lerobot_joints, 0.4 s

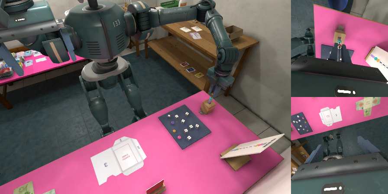R joints 152 34 -122 81 -44 106 -141, 416 -220 487, 0 0 -100, 0 -100 0, 110. L joints 110 61 -122 90 -80 76 -64, 484 385 141, 0 1 -100, 100 1 0, 13. Torso joints 376. Base. Camera 817 -159 702, -61 31 -73, 47 88 -3
{"right_j1.pos": 151.5, "right_j2.pos": 34.2, "right_j3.pos": -122.2, "right_j4.pos": 81.4, "right_j5.pos": -43.8, "right_j6.pos": 105.8, "right_j7.pos": -140.9, "right_grip.pos": 100, "left_j1.pos": 110.1, "left_j2.pos": 60.6, "left_j3.pos": -122.0, "left_j4.pos": 89.8, "left_j5.pos": -80.3, "left_j6.pos": 75.8, "left_j7.pos": -64.0, "left_grip.pos": 12, "t1.pos": 376.4, "forward.pos": 0.0, "left.pos": 0.0, "turn_left.pos": 0.0}

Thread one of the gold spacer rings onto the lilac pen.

{"right_j1.pos": 151.5, "right_j2.pos": 34.3, "right_j3.pos": -122.2, "right_j4.pos": 81.5, "right_j5.pos": -43.8, "right_j6.pos": 105.7, "right_j7.pos": -140.8, "right_grip.pos": 100, "left_j1.pos": 109.6, "left_j2.pos": 60.8, "left_j3.pos": -121.5, "left_j4.pos": 89.9, "left_j5.pos": -80.6, "left_j6.pos": 76.0, "left_j7.pos": -64.0, "left_grip.pos": 22, "t1.pos": 376.7, "forward.pos": 0.0, "left.pos": 0.0, "turn_left.pos": 0.0}
